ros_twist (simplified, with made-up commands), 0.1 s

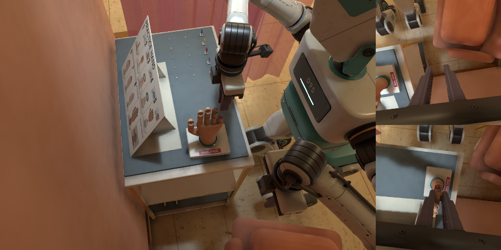R 414 0 1045, 0 0 -100, 7 100 0, 16. L 370 283 1020, -1 1 -100, 6 100 1, 25. Base. Camera 594 403 1742, -8 -45 -89, -98 20 -1

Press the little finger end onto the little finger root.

right_twist: {linear: {x: 0.000, y: 0.002, z: -0.025}, angular: {x: 0.00, y: 0.00, z: 0.00}}
right_gripper: {position: 0.007}
left_twist: {linear: {x: 0.000, y: 0.000, z: 0.000}, angular: {x: 0.00, y: 0.00, z: 0.00}}
left_gripper: {position: 0.025}
cmd_vel: {linear: {x: 0.000, y: 0.000}, angular: {z: 0.00}}
